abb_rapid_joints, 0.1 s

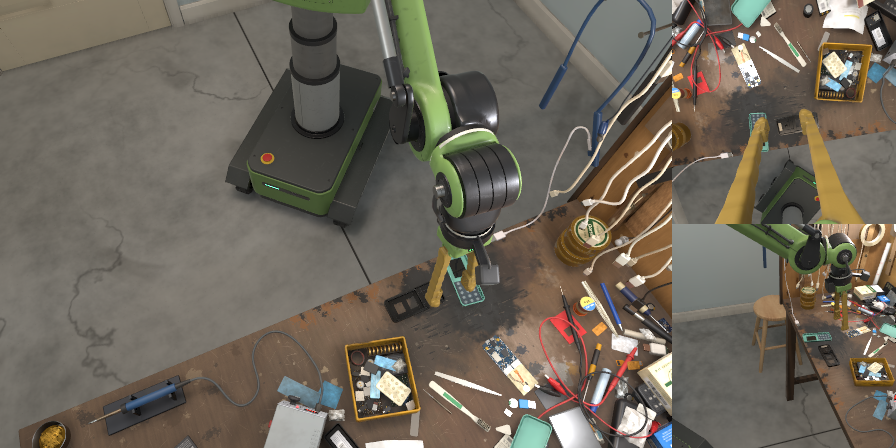R joints -37 52 123 1 80 -8, 775 567 138, 11 12 -99, 71 -70 -1, 48. Torso joints 274. Camera 1107 495 866, -45 -17 -88, -36 93 1
MoveAbsJ [-37.4,52.0,122.6,1.3,80.1,-8.2], vmax, fine, tool0;
g_MoveTo 47.9;
Set_torso [274.3];

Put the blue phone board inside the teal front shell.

MoveAbsJ [-39.2,56.8,120.0,1.5,78.8,-10.5], vmax, fine, tool0;
